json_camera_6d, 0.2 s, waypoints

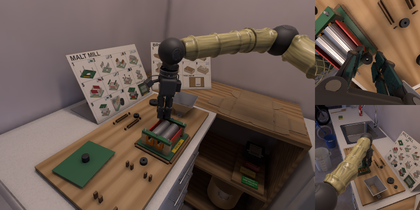R 24 25 660, -9 86 50, -3 -50 86, 32. Base. Camera 1363, 9 -86 -50
{"arm": {"position": [0.024, 0.025, 0.660], "rotation": [-0.995, -0.060, -0.075, -0.035, -0.503, 0.864], "gripper": 0.032}, "base": [0.000, 0.000, 0.000]}

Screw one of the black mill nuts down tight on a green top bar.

{"arm": {"position": [0.024, 0.025, 0.660], "rotation": [-0.986, -0.145, 0.087, 0.148, -0.488, 0.860], "gripper": 0.000}, "base": [0.000, 0.000, 0.000]}
